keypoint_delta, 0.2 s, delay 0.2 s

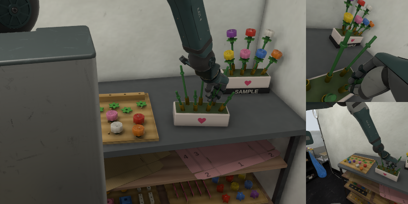R 218 551 962, -9 98 20, 85 -3 53, 0, tips 15 39 124, 24 53 126, 7 53 125. Base. Camera 669, 1 51 86, 100 -2 0

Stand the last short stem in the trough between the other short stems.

R499505501t500503499i500498500m500499499 B500500500
